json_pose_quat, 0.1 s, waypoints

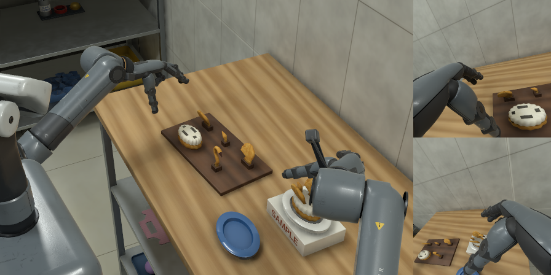R 571 -52 311, 2 81 -59, 99 -10 -11, 96, tips 17 -13 122, 29 106 124, 6 107 125, -18 107 121. L 577 540 128, 39 -25 -89, -89 -33 -30, 96, tips 17 13 122, 29 -106 123, 6 -107 125, -13 -40 67. Base. Camera -28 -659 1029, 41 67 -62, 86 -52 0
{"right": {"position": [0.571, -0.052, 0.311], "rotation": [0.340, -0.677, -0.579, -0.302], "gripper": 0.096, "thumb": [0.017, -0.013, 0.122], "index": [0.029, 0.106, 0.124], "middle": [0.006, 0.107, 0.125], "ring": [-0.018, 0.107, 0.121]}, "left": {"position": [0.577, 0.540, 0.128], "rotation": [0.018, -0.780, 0.579, -0.237], "gripper": 0.096, "thumb": [0.017, 0.013, 0.122], "index": [0.029, -0.106, 0.123], "middle": [0.006, -0.107, 0.125], "ring": [-0.013, -0.040, 0.067]}, "base": [0.000, 0.000, 0.000]}

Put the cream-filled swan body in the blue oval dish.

{"left": {"position": [0.580, 0.497, 0.120], "rotation": [-0.187, -0.789, 0.512, -0.285]}, "base": [0.000, 0.000, -0.001]}
